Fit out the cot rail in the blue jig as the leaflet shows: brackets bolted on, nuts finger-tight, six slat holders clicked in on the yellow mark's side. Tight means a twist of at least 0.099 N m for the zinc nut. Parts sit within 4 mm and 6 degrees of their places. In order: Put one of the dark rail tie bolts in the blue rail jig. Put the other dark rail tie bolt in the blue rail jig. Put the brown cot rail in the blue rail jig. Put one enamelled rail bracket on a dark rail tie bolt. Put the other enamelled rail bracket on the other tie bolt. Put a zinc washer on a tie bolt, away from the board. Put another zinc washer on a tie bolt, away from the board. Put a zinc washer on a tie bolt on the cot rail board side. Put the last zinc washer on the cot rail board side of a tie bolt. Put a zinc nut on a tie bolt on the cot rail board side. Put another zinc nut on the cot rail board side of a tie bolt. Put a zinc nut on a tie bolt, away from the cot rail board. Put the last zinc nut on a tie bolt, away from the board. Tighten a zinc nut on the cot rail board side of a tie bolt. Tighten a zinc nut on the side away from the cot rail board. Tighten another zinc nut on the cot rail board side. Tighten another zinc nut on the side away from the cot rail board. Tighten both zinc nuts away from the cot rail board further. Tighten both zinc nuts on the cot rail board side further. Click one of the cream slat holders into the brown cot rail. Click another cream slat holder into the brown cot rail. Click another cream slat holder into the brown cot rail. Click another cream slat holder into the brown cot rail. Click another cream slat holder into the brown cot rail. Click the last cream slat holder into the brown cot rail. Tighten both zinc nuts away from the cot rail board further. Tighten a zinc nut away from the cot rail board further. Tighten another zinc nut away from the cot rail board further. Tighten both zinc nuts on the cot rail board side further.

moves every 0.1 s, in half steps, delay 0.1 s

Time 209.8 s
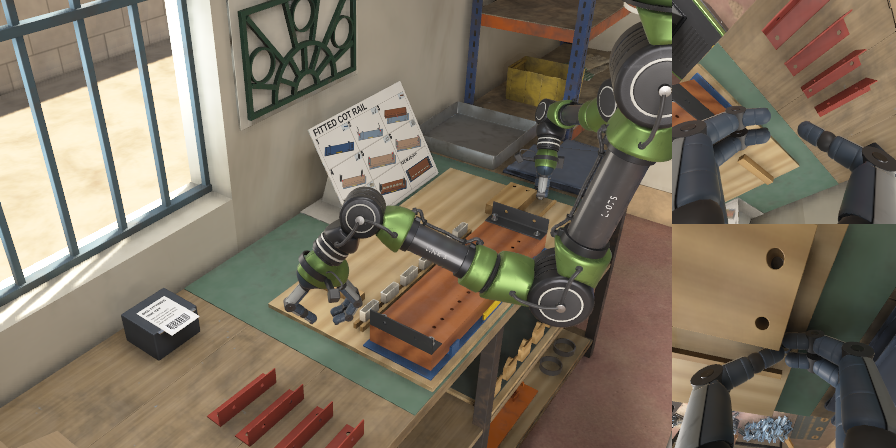C533 R639754676500600500530500595000t500492629i512507631m488508632e661658618 L490710495500600500401500483026t500522629i512479630m488479630e588678477

R501446494508504503500
R499432490518508504500
R498422482529514507500
R497414473539518510500
R492408463553512512500
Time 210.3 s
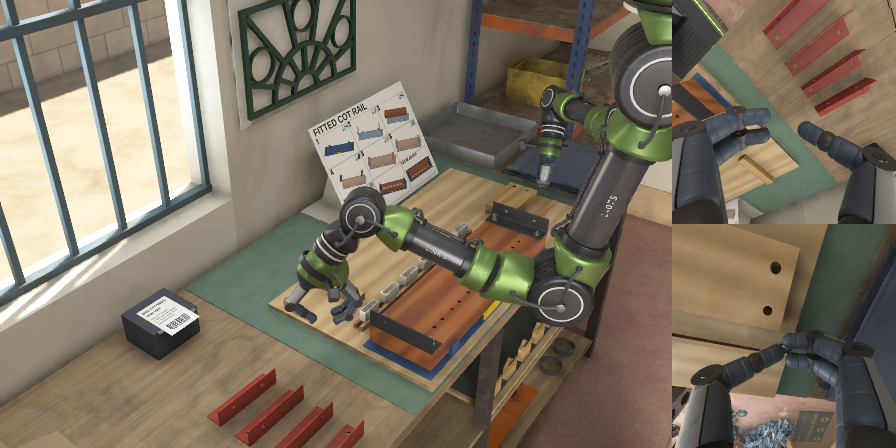C533 R639742676498600509534492594000t500492629i512507631m488508632e664667605 L490710495500600500401500483026t500522629i512479630m488479630e588678476

R489404452563500511500
R486426448562474501500
R488456448554450488500
R487484452543432475500
R489496456534424468500
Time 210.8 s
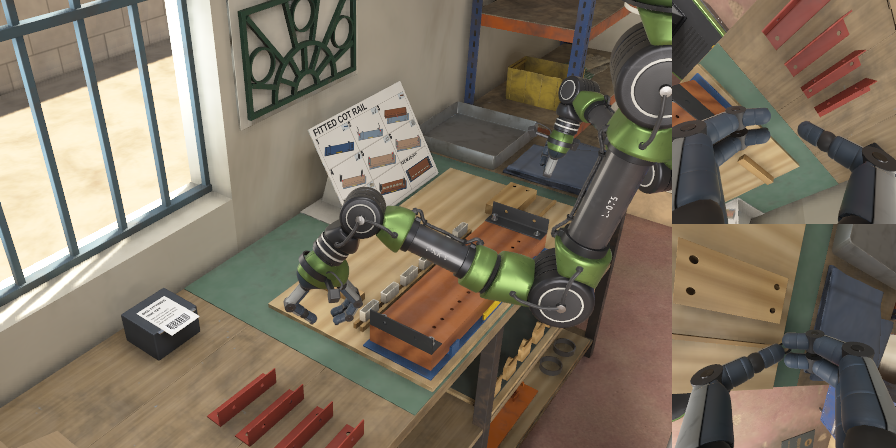C533 R637726668491588546528458586000t500492629i512507631m488507631e669679574 L490710495500600500401500483026t500522629i512479630m488479630e588678477

R489500458526422465500
R490500461520420462500
R490500461517420460500
R490498461513420459500
R490498463509420457500
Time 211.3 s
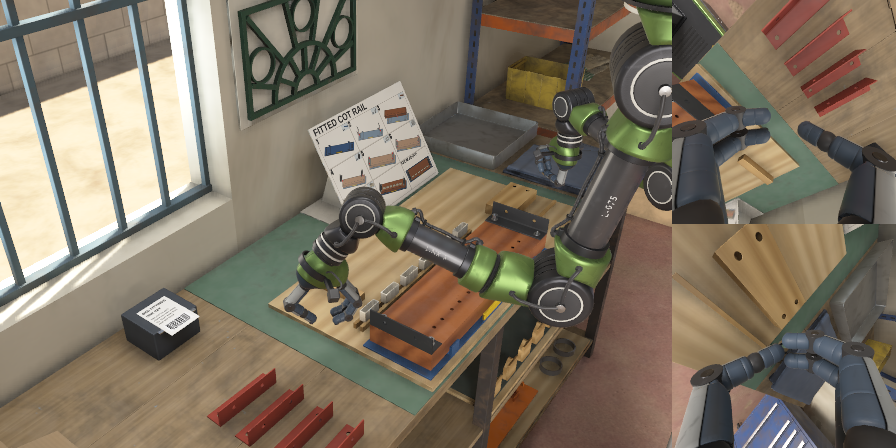C533 R634725659482581556467441574000t500492629i512507631m488507631e672680562 L490710495500600500401500483026t500522629i512479630m488479630e588678477

R490498463503422456500
R488498464499422454500
R488498464497422453500
R488498462493422453500
R488498460489424454500t500509494m500494497
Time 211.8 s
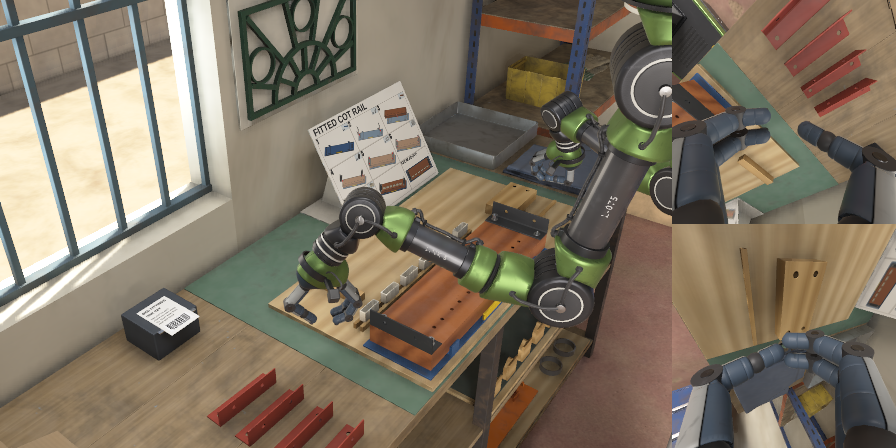C533 R631725652479586547417459537000t500492629i512507631m488507631e673680559 L490710495500600500401500483026t500522629i512479630m488479630e588678477

R487498458485424456500
R487498458481424456500
R485498458479422457500
R485498456478422461500
R485498456482420468500
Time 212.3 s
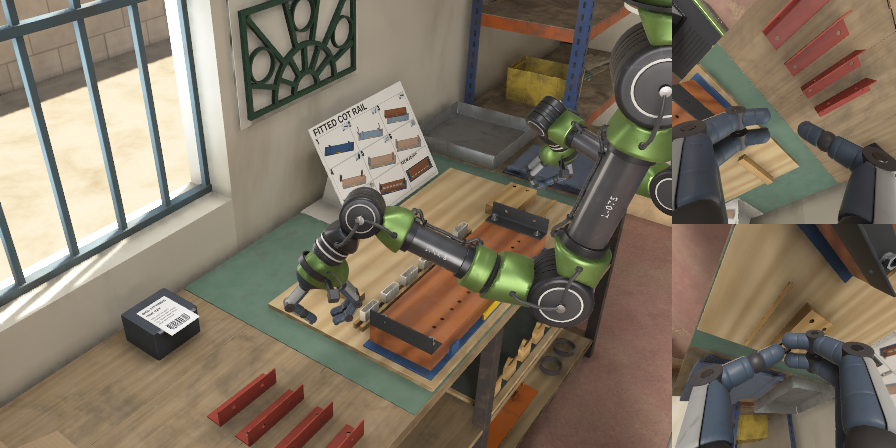C533 R628725643488596527401491486000t500492629i512507631m488507631e673680559 L490710495500600500401500483026t500522629i512479630m488479630e588678477

R487500456487416474500
R487500456490412481500
R489500456494410485500
R489498456495410487500
R489498456495410489500
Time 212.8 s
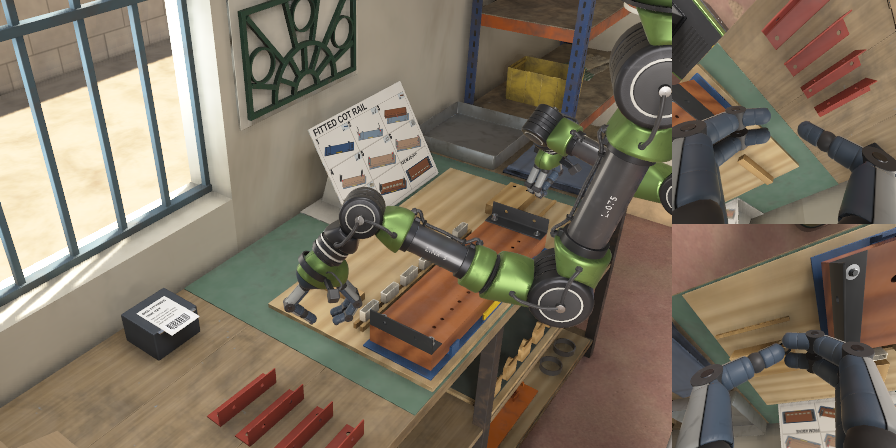C533 R625725633496599512428505431000t500492629i512507631m488507631e677680555 L490710495500600500401500483026t500522629i512479630m488479630e588678477

R487500458495410491500
R487500458495410493500
R489500458494410495500
R489498458494410495500
R489498458494412497500
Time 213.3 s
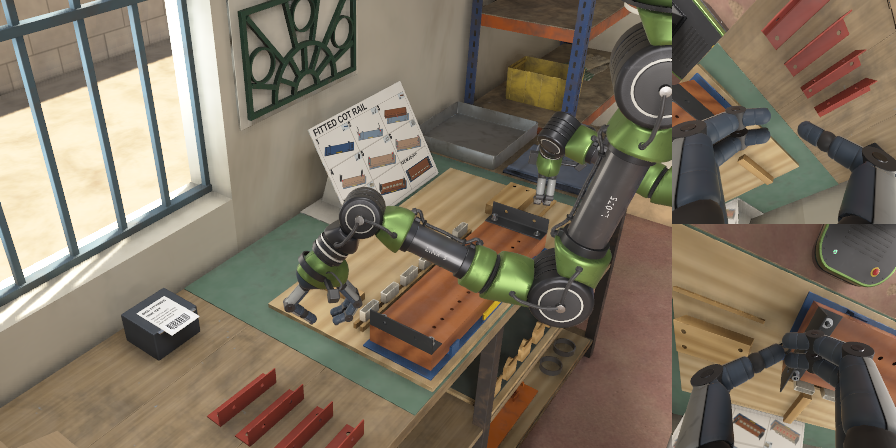C533 R622725624497600505487505401000t500492629i512507631m488507631e687679547 L490710495500600500401500483026t500522629i512479630m488479630e588678477

R488498460494414499500
R488506460496422500500
R488512462496430500500
R489530458498448498500
R489546456500464496500
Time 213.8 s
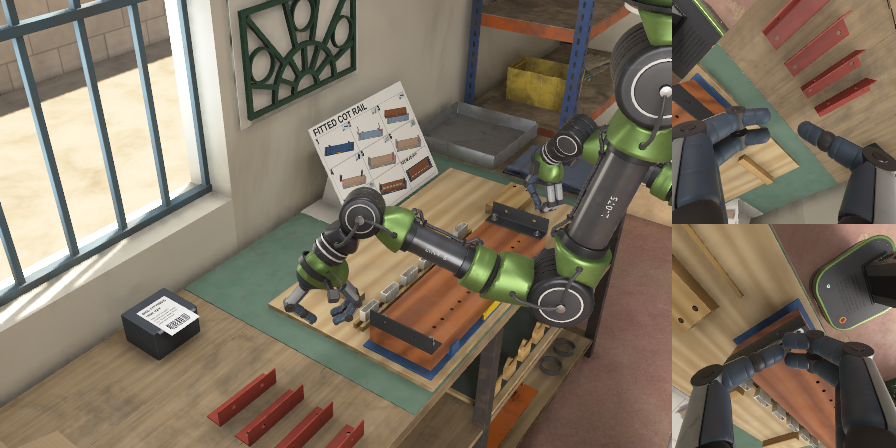C533 R619726615498600500546501411000t500492629i512507631m488507631e692677542 L490710495500600500401500483026t500522629i512479630m488479630e588678477

R492544465
hold
R499510494500498500500
hold
hold
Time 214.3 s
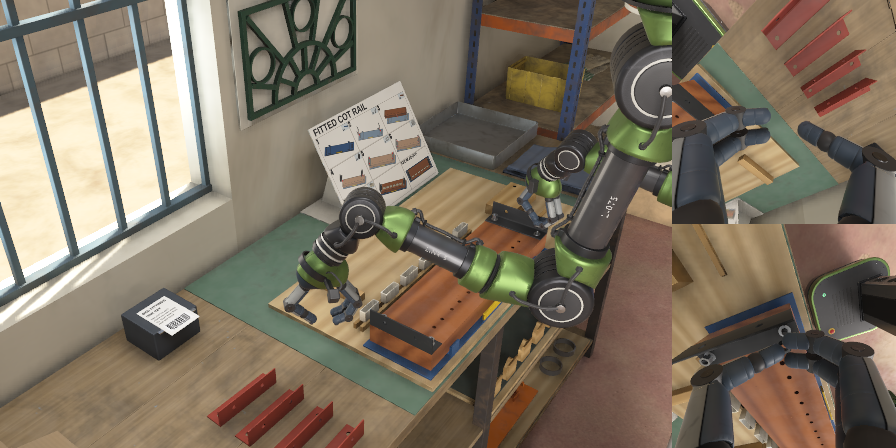C533 R618733609500600500559500419000t500492629i512507631m488507631e695676541 L490710495500600500401500483026t500522629i512479630m488479630e588678477

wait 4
R504500500
hold
hold
hold
R504510500
